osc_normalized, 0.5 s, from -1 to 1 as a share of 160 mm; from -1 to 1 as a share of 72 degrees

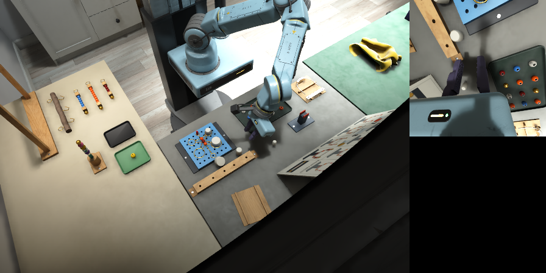R 553 -104 72, -8 -43 -90, -98 19 -1, 27. Camera 955 -460 900, -48 22 -85, 52 85 -7

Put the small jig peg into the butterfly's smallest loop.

[0.379, 0.348, -0.055, 0.304, -0.067, -0.043, 0.33]
